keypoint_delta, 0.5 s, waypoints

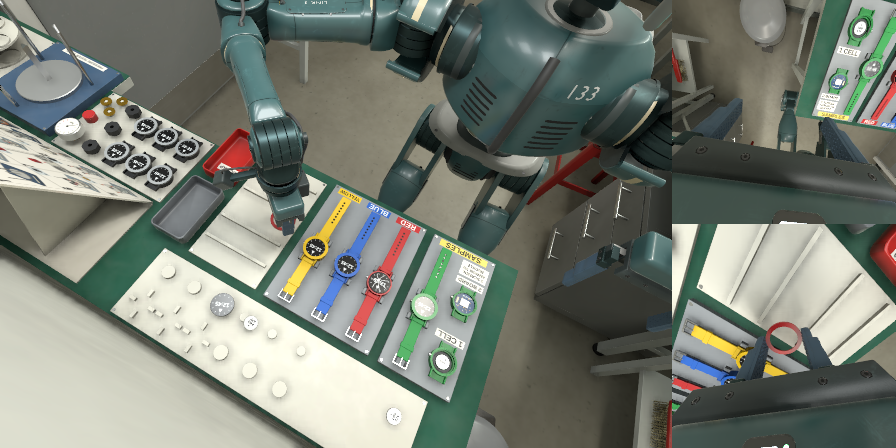R -48 580 316, 0 100 1, -35 -1 94, 47. L 428 442 132, 0 100 0, -86 0 51, 110. Base. Camera 622, 8 88 46, 100 -9 0

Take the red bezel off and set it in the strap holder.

R493534505498501515499500486 L500501500 B500500500
